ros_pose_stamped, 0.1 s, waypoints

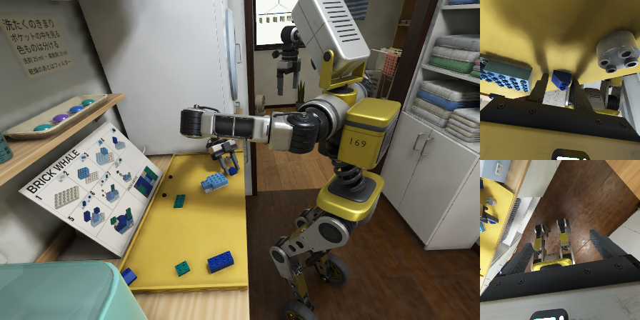R 311 -142 290, 0 0 -100, 0 -100 0, 110. L 361 193 27, -56 12 -82, -20 -98 -1, 44. Base. Camera -214 734 571, 59 -61 -53, -74 -67 -6
right_pose: {position: {x: 0.3107, y: -0.1417, z: 0.2901}, orientation: {x: -1.000, y: 0.000, z: 0.000, w: 0.000}}
right_gripper: {position: 0.1100}
left_pose: {position: {x: 0.3607, y: 0.1929, z: 0.0273}, orientation: {x: -0.949, y: 0.096, z: 0.299, w: 0.034}}
left_gripper: {position: 0.0437}
base: {forward: 0.0000, left: 0.0000, turn_left: 0.000}

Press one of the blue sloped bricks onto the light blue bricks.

right_pose: {position: {x: 0.3105, y: -0.1429, z: 0.2902}, orientation: {x: -1.000, y: 0.000, z: 0.000, w: 0.000}}
left_pose: {position: {x: 0.3676, y: 0.1925, z: 0.0423}, orientation: {x: -0.950, y: 0.097, z: 0.295, w: 0.032}}
base: {forward: 0.0002, left: 0.0000, turn_left: 0.000}
